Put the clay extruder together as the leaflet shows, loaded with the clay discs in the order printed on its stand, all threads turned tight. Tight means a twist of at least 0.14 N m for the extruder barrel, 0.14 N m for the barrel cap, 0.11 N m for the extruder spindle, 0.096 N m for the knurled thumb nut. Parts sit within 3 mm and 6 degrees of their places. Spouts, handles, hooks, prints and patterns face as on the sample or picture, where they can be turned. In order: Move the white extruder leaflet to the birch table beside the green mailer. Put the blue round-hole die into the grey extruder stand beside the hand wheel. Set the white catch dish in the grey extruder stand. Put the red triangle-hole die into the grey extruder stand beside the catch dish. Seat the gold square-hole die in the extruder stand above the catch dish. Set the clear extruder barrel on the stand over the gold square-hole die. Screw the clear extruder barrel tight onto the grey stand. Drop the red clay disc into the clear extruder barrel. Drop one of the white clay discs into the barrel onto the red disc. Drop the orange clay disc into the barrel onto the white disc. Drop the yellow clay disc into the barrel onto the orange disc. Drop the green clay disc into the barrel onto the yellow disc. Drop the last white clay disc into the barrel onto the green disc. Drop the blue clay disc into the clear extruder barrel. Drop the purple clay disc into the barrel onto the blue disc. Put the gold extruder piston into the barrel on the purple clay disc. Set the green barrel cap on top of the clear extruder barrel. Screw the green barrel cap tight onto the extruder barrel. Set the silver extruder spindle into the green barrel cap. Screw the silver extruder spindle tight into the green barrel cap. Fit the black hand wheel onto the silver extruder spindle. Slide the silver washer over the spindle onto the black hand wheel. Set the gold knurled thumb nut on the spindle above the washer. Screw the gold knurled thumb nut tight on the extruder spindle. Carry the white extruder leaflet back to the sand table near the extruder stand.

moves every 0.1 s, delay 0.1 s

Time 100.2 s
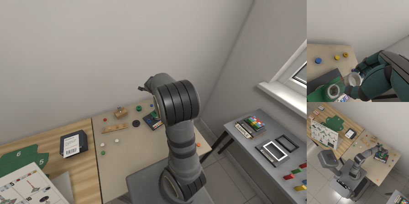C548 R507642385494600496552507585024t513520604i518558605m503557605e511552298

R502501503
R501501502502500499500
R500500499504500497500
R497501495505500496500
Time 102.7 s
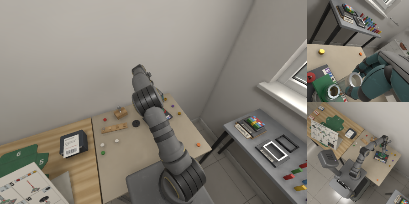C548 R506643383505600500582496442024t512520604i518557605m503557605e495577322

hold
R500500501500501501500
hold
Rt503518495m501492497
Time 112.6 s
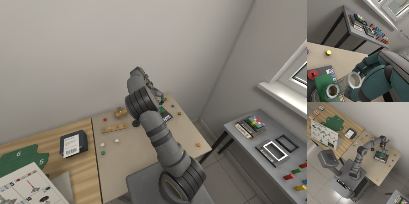C548 R506643383504600501594497466028t512517604i519559606m503557605e490573316

R501499501500445500500t501496500i500507499m500508500
R501499500500435500500t501498500
R500500499500431500500i499503500
R500500500500430500500
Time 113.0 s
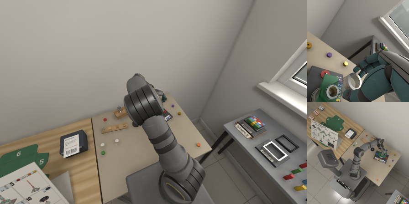C548 R506643384503600503596497528039t512513604i519565605m503564605e493563306

R499500500500431501500
R499500500500435501500
R499501499500440501500
R499501500500449501500
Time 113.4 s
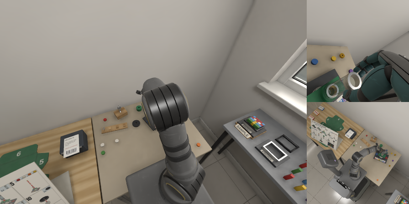C548 R506643384499600503547497588039t512513604i518565606m503565605e505552295

R500499501501461501500
R500498502501471500500
R500499501501477500500
R500499501500478500500
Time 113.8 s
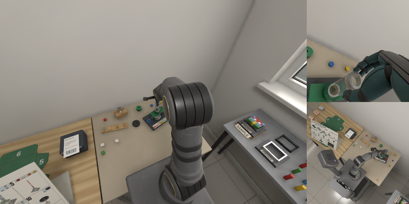C548 R506644383498600503503497600039t512513604i518565606m503565605e516550294

R501499501500479500500
R501499501500477501500e532503506
R500499501500473501500
R499499502500467501500
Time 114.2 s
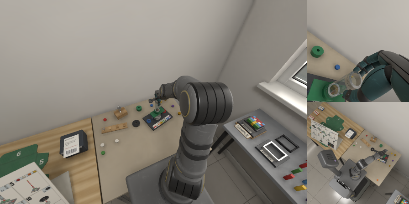C548 R506644383497600502477498597039t512513604i518565606m503565605e526550296

R499498502501463501500
R500497502501457501500e549520516
R500497502501447501500
R500498501501438501500
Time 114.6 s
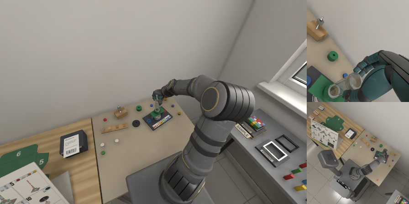C548 R505643383497600500437498578039t512513604i518565606m503565605e540554300

R501499501501432501500
R502500500500431501500
R502501500500430500500
R501502499500431500500
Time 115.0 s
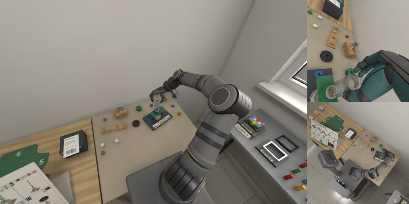C548 R505643383496600498401496511039t512513604i518565606m503565605e553568312

R501502499500431499500
R501501499499436499500
R500500499499446499500
R500500499499462499500
